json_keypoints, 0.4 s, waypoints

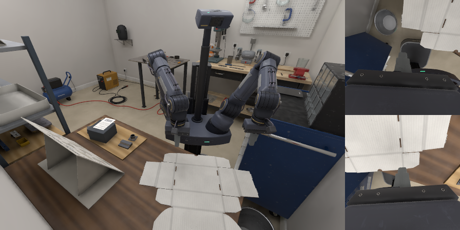R 423 -134 118, -1 0 -100, -1 -100 0, 0. L 403 221 140, 0 1 -100, -1 -100 -1, 0. Base. Camera 986 -113 640, -84 -7 -53, -9 100 1
{"right": {"points": [424.0, -133.2, 238.3, 423.5, -123.5, 118.3, 423.2, -143.5, 118.3]}, "left": {"points": [403.5, 219.7, 260.5, 403.1, 210.5, 140.4, 403.4, 230.5, 140.5]}, "base": [0.0, 0.0, 0.000]}

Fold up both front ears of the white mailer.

{"right": {"points": [414.0, -205.4, 167.2, 413.9, -195.5, 47.2, 413.9, -215.5, 47.2]}, "left": {"points": [418.9, 174.3, 171.8, 418.8, 164.1, 51.8, 418.8, 184.1, 51.8]}, "base": [0.4, 0.3, 0.000]}
